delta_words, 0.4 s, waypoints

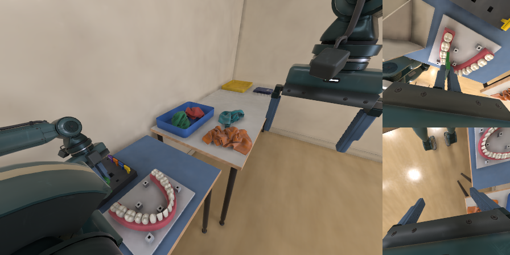R 219 153 230, 0 100 0, -82 0 58, 110. L -309 415 329, 32 94 -14, 38 0 92, 7. Base. Camera 647, 0 52 85, 100 0 0

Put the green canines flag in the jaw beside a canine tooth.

R right 0 L right 41 up 1 near 27 cw 25 close 3
